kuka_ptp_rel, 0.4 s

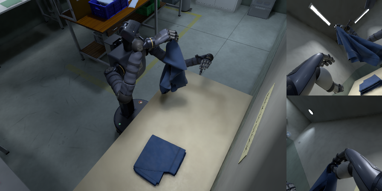R joints 106 30 -36 96 -95 61 -159, 458 -22 1501, 44 70 -57, 30 49 82, 0, tips 17 47 121, 21 60 125, 3 59 125, -12 54 122, -27 57 109. L joints 38 22 17 73 117 -94 -61, 562 255 1091, 18 -92 -34, -6 33 -94, 80, tips 15 0 124, 21 -94 125, 4 -94 125, -12 -95 121, -28 -96 106. Torso joints 666. Base. Camera 931 -851 2147, -43 47 -77, 79 61 -7

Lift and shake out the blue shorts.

R: PTP_REL {A1 0.89, A2 -0.50, A3 -0.04, A4 -1.18, A5 0.25, A6 0.37, A7 -0.34}
L: PTP_REL {A1 -0.29, A2 0.70, A3 -1.69, A4 -0.62, A5 1.13, A6 1.13, A7 11.68}
L: GRIP(73.6)
L: SET_thumb({thumb_x -0.1, thumb_y -3.3, thumb_z 0.0})
L: SET_index({index_x 0.0, index_y 2.2, index_z 0.0})
L: SET_middle({middle_x 0.0, middle_y 1.7, middle_z 0.0})
L: SET_ring({ring_x 0.0, ring_y 1.3, ring_z 0.0})
